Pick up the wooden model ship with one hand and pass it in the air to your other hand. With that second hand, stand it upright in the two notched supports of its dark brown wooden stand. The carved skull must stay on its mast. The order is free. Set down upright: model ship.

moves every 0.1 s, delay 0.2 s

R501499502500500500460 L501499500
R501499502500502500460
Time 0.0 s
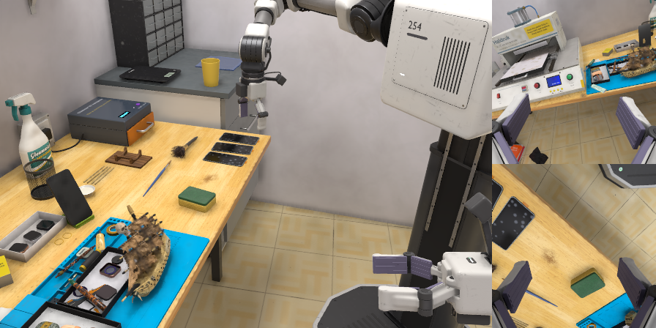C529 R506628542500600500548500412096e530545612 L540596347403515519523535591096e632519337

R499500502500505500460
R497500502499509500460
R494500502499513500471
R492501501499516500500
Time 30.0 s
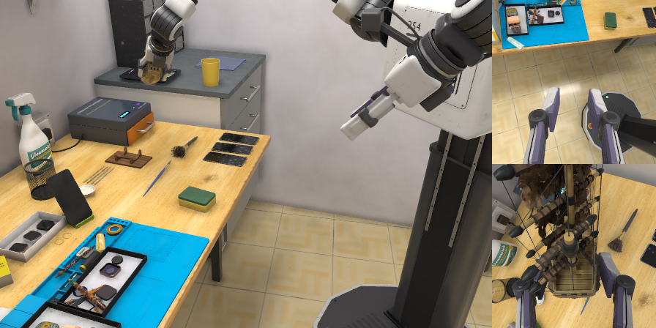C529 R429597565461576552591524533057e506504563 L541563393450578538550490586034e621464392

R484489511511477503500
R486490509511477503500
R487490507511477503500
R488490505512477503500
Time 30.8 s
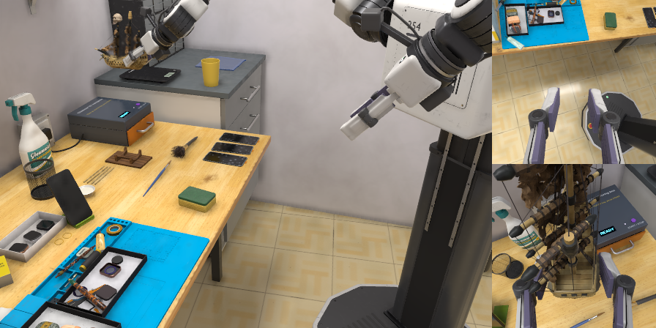C529 R417590573427558537551510585057e513511583 L541563393450578538550490586034e621464392

R498494498507489503500
R500496498505493502500
R501497499
R501497500501499501500
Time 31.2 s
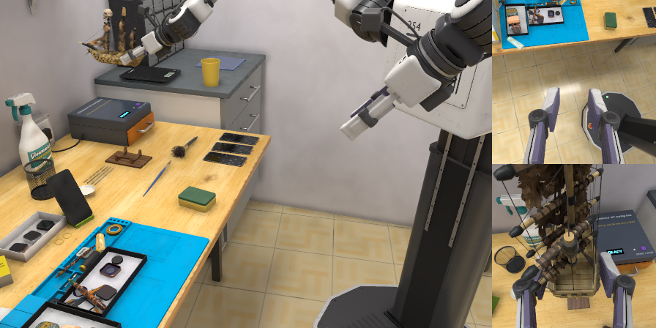C529 R415588572419551528534501594056e515514588 L541563393450578538550490586034e621464392

hold
R502498500
hold
hold
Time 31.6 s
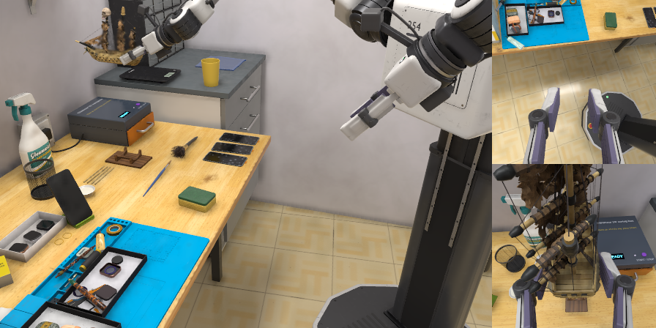C529 R415588572418550528532500595056e516514588 L541563393450578538550490586034e621464392

hold
R503497499
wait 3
L502500500
R502501500 L502502500
R502505500e498506497 L502506500e497507500
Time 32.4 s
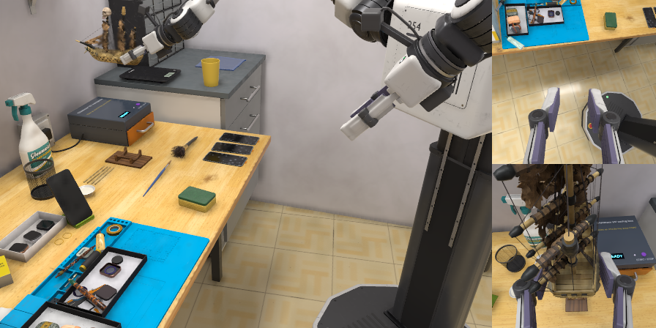C529 R415587572418550528532500595056e516514589 L541563393450578538550490586034e621464392

R501510499e498511497 L502511499e498513500
R501514499e499517497 L502516499e498518501
R501518500e499520497 L501519499e497521501
R502522500e498523498 L501524500e496524500
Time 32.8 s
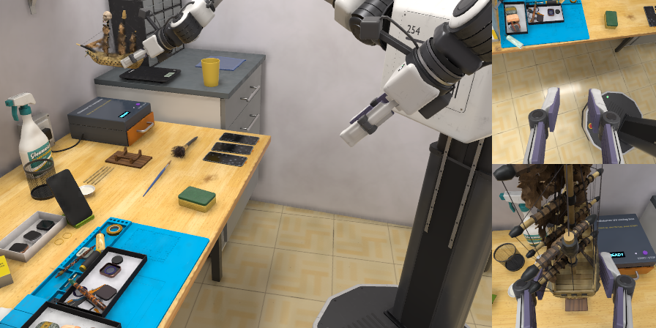C529 R415592572418550528532500595056e516518588 L541567393450578538550490586034e621468392

R502527500e497525496 L502528500e494526498
R502527500e496524496 L502528500e494526498
R502524500e497523496 L502525499e496524499
R502521499e498522497 L502522499e497523500
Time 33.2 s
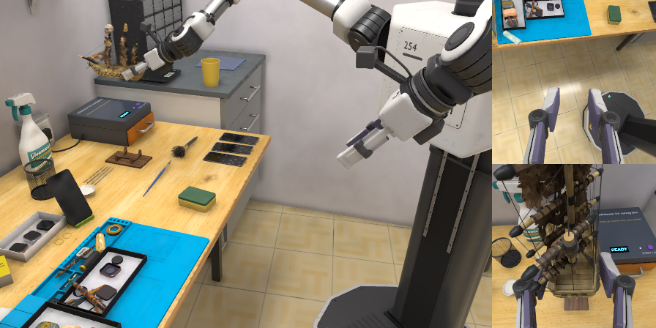C529 R415602572418550528532500595056e515528588 L541578394450578538550490586034e620478392

R502521499e498522497 L502522500e497523500
R502521500e498522497 L502522500e497524501
R502521500e499523498 L501522500e497523501
R502521500e499523498 L501522499e498524500
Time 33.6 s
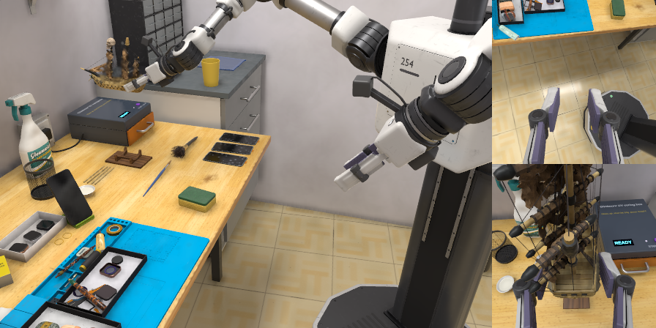C529 R415611572418550528532500595056e515537588 L541587393450578538550490586034e620487391

R502522500e498523497 L502523500e497524500
R501521500e498522497 L502522500e498523500
R501521500e498522497 L502522500e497523500
R502520500e499522498 L501522499e498523500
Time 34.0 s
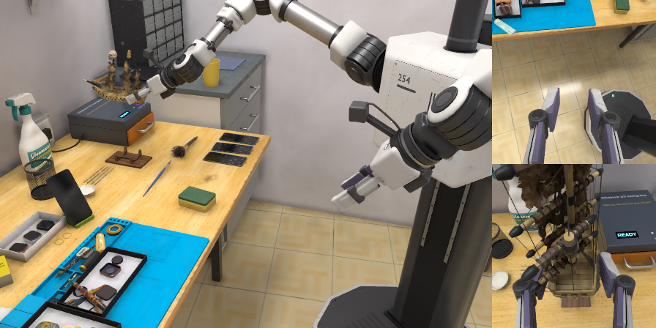C529 R415621572418550528532500595056e515546588 L541596394450578538550490586034e620496391

R502521500e499522498 L501522499e497524500
R502522499e498522497 L502523499e497524500
R501521499e498523497 L502522500e498524501
R501521500e499523498 L502523500e498524501
